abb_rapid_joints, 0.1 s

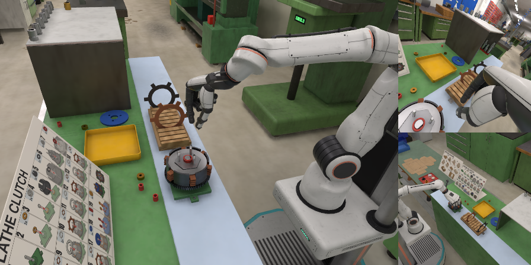R joints 16 -20 118 -49 65 50, 478 -200 1007, 15 3 -99, 36 -93 3, 2, tips 21 50 177, 23 84 178, 9 62 105, -14 57 94, -30 56 85. Torso joints 338. Base. Camera 709 506 1498, -27 -77 -59, -95 30 4
MoveAbsJ [16.1,-20.4,117.9,-48.8,64.9,49.8], vmax, fine, tool0;
g_MoveTo 1.6;
Set_thumb [21.3,49.8,177.2];
Set_index [22.8,83.5,178.4];
Set_middle [9.0,61.9,105.4];
Set_ring [-14.1,57.2,93.7];
Set_little [-30.4,55.7,84.5];
Set_torso [337.7];
Set_base [0.0,0.0,0.0];

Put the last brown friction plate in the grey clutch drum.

MoveAbsJ [26.5,-20.8,118.5,-42.7,55.8,52.9], vmax, fine, tool0;
Set_thumb [21.4,49.6,177.2];
Set_index [22.8,84.0,178.5];
Set_middle [9.0,61.8,105.4];
Set_ring [-14.2,57.3,93.9];
Set_little [-30.3,55.9,84.4];
Set_base [0.0,0.1,0.0];
